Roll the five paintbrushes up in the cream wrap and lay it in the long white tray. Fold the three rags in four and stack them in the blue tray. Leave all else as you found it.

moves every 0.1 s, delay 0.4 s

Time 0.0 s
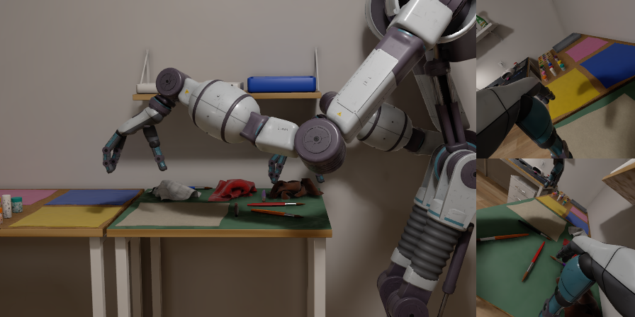C508 R546591779500600499400500504119t521486652i530630654m506630655e678571801 L429572727501600500600499496119t521513652i530370654m506370654e550553671

hold
B500502498
B500506494
B500513488
B499519482
B499524477
B499529473
B500532470
B500534468
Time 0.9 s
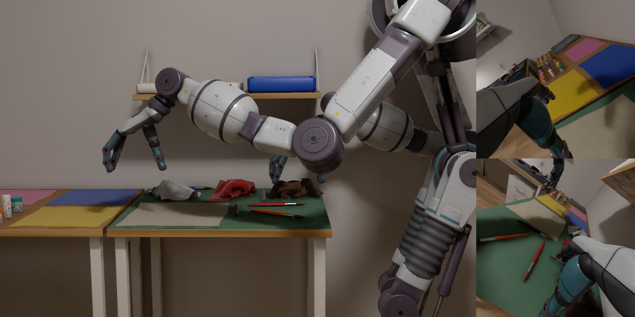C508 R546591778500600499400500507119t521486652i530630654m506630655e679571798 L429572729501600499600499493119t521513652i530370654m506370654e548553670

B500534467
B500534467
B500532469
B499530472
B499526475
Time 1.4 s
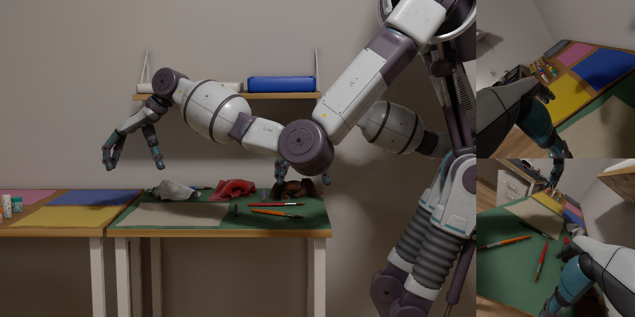C508 R550591771500600499402500518119t521486652i530630654m506630655e683571777 L427572734501600499598499482119t521513652i530370654m506370654e540553663

B500521480
B500515485
B500508491
hold
B500501500
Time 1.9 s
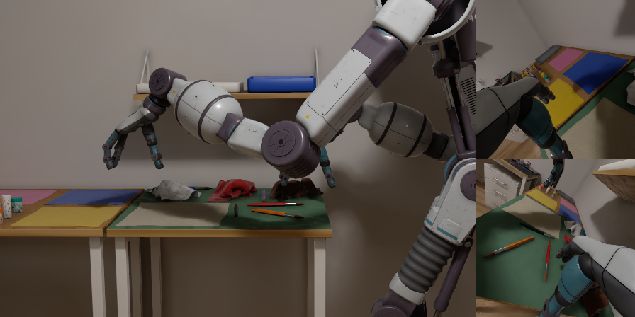C508 R552590763500600500404500528119t521486652i530630654m506630655e686571754 L427572740501600499596499472119t521513652i530370654m506370654e530553657

B499501499
B499502498
B500504497
B500505496
B500505495
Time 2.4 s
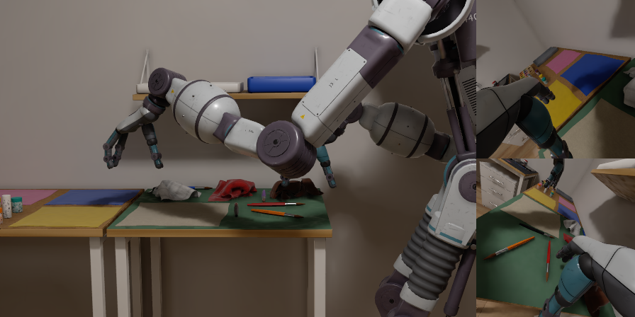C508 R552591762500600499405500530119t521486652i530630654m506630655e686571748 L426572742501600499595499470119t521513652i530370654m506370654e528553656

B500506494
B500507493
B500508493
B500508493
B499509492
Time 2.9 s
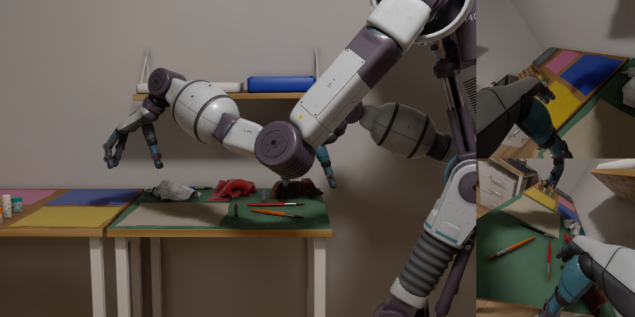C508 R553591761500600499405500532119t521486652i530630654m506630655e686571746 L426572743501600499595499468119t521513652i530370654m506370654e527553656

B499509491
B500509490
B500510490
B500510490
B500511490
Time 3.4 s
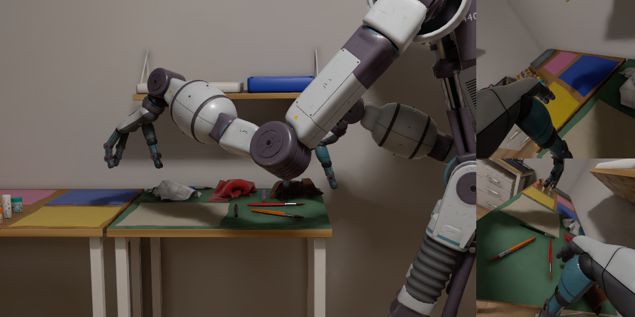C508 R553591759500600499406500534119t521486652i530630654m506630655e686571740 L426572744501600499594499466119t521513652i530370654m506370654e524553654

B500511490
B499511490
B499510490
B500510490
B500510490
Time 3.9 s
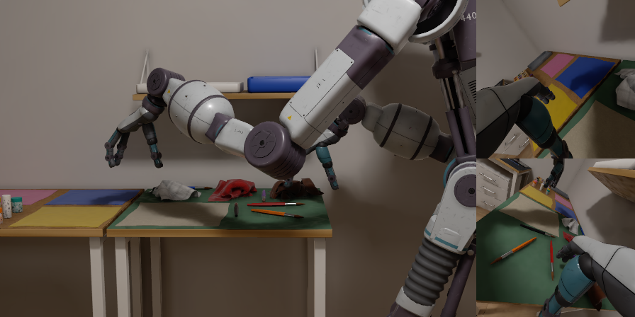C508 R554591756500600499408500538119t521486652i530630654m506630655e686571733 L426572747501600499592499462119t521513652i530370654m506370654e521553653

B500510490
B499510491
B499510491
B500509492
B500508492
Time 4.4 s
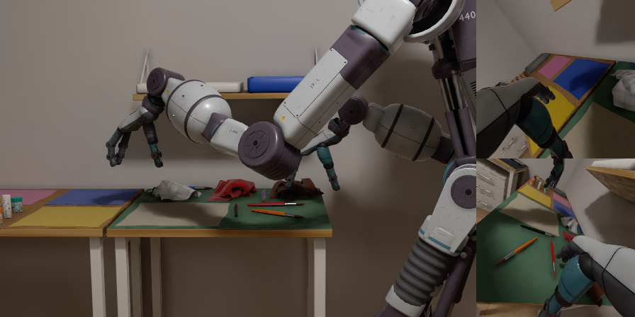C508 R554591754500600499409500542119t521486652i530630654m506630655e685571725 L427572749501600499591499458119t521513652i530370654m506370654e517553652

B500508493
B500507493
B500506494
B500505495
B500505496
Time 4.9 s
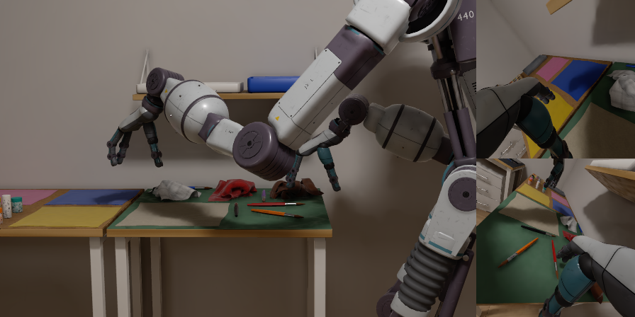C508 R554591751500600500410500544119t521486652i530630654m506630655e684571718 L427572751501600499590499456119t521513652i530370654m506370654e514553651

B499504496
hold
B500502498
hold
hold
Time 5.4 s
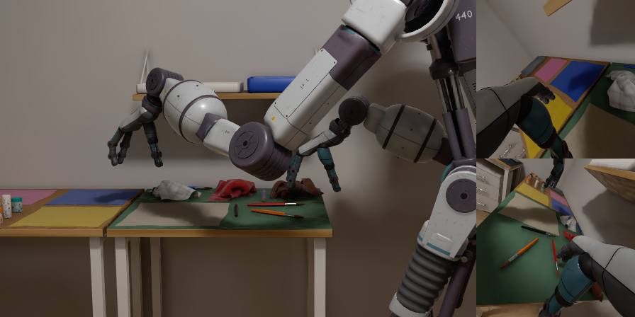C508 R554591750500600499411500546119t521486652i530630654m506630655e683571714 L427572752501600499589499454119t521513652i530370654m506370654e512553650

hold
hold
hold
hold
hold
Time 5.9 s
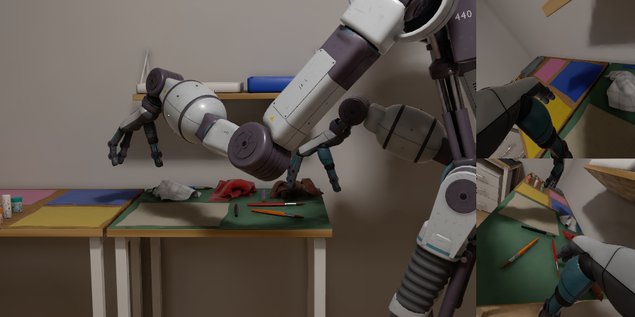C508 R554591749500600500412500547119t521486652i530630654m506630655e683571713 L427572752501600499588499453119t521513652i530370654m506370654e511553650

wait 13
B500502498
B498506494
B496512489
B495518483
B494523478
